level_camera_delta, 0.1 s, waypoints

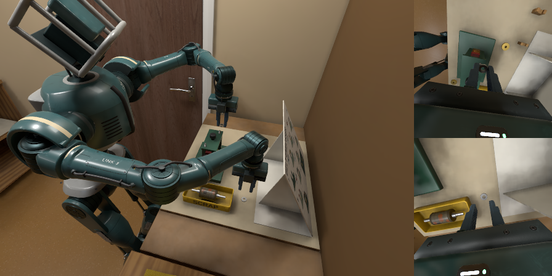R 152 628 501, -1 100 0, 97 1 -26, 29. L 72 518 746, 1 100 0, 97 -1 -26, 18. Base. Camera 715, 1 63 78, 100 -2 0

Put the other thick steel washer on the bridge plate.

R501516498499501499500 L493493494500500500491 B499500500
